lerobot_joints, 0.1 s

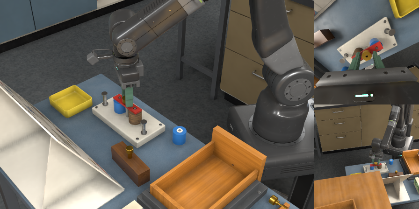R joints 3 31 96 0 54 171, 494 -89 940, 0 0 -100, 11 -99 0, 35. Torso joints 443. Camera 586 826 1641, -15 -77 -62, -98 18 1
{"j1.pos": 3.1, "j2.pos": 30.9, "j3.pos": 95.5, "j4.pos": 0.0, "j5.pos": 53.7, "j6.pos": 170.8, "grip.pos": 32, "t1.pos": 443.2}

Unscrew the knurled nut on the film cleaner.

{"j1.pos": 3.0, "j2.pos": 30.9, "j3.pos": 95.5, "j4.pos": -0.2, "j5.pos": 53.6, "j6.pos": 170.9, "grip.pos": 13, "t1.pos": 443.2}
